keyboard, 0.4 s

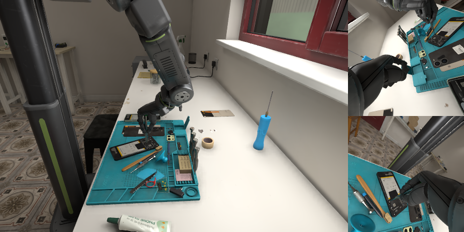R -85 342 568, -8 99 6, -89 -10 43, 0, tips 13 33 104, 20 44 106, 5 47 105, -9 36 47, -18 35 43. L 26 338 781, -6 100 -1, -38 -1 92, 0, tips 28 -65 79, 24 -89 104, 5 -33 54, -8 -32 49, -18 -31 46. Base. Camera 1180, 1 45 89, 100 -2 0

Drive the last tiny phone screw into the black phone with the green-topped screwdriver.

R> d1 w1 q39 x1
